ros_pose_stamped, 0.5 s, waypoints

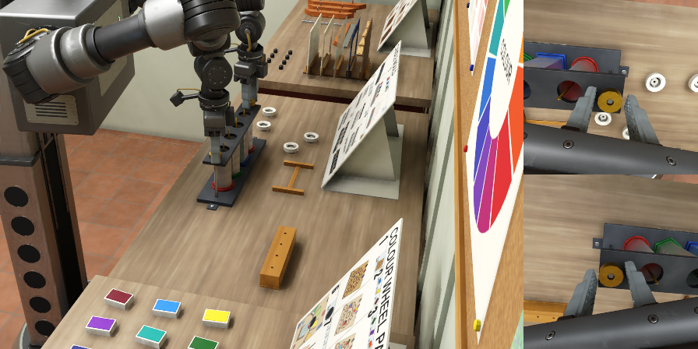R 389 -100 135, 0 0 -100, -17 99 0, 38. L 438 201 135, 0 0 -100, 30 95 0, 38. Base. Camera 600 -1370 860, -7 85 -52, 100 9 2
right_pose: {position: {x: 0.3888, y: -0.1004, z: 0.1348}, orientation: {x: -0.085, y: 0.996, z: 0.000, w: 0.001}}
right_gripper: {position: 0.0376}
left_pose: {position: {x: 0.4382, y: 0.2007, z: 0.1346}, orientation: {x: 0.152, y: 0.988, z: 0.000, w: 0.001}}
left_gripper: {position: 0.0384}
base: {forward: 0.0000, left: 0.0000, turn_left: 0.000}

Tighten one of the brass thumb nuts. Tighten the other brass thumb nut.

right_pose: {position: {x: 0.3887, y: -0.1006, z: 0.1345}, orientation: {x: 0.165, y: 0.986, z: 0.000, w: 0.001}}
right_gripper: {position: 0.0000}
left_pose: {position: {x: 0.4374, y: 0.2005, z: 0.1345}, orientation: {x: 0.388, y: 0.922, z: -0.002, w: 0.001}}
left_gripper: {position: 0.0004}
